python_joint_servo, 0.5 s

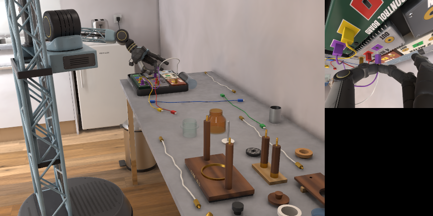R joints -99 97 -78 123 -99 -43 135, 593 189 104, 49 -51 -70, 82 54 18, 0, tips 0 -12 158, 30 96 175, 0 6 161, -30 97 175. Torso joints 569. Base. Camera -250 -1659 599, 41 85 -33, 90 -44 -3
arm.servo_j([-1.721, 1.700, -1.362, 2.151, -1.720, -0.748, 2.362])
arm.gripper.move(0.000)
arm.move_thumb(0.000, -0.012, 0.158)
arm.move_index(0.030, 0.096, 0.175)
arm.move_middle(0.000, 0.006, 0.161)
arm.move_ring(-0.030, 0.097, 0.175)
torso.move(0.569)
base.move(0.000, 0.000, 0.000)

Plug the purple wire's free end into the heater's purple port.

arm.servo_j([-1.725, 1.706, -1.342, 2.148, -1.702, -0.740, 2.370])
arm.move_thumb(0.000, -0.008, 0.156)
arm.move_index(0.030, 0.097, 0.175)
arm.move_middle(0.000, 0.000, 0.157)
arm.move_ring(-0.030, 0.098, 0.175)
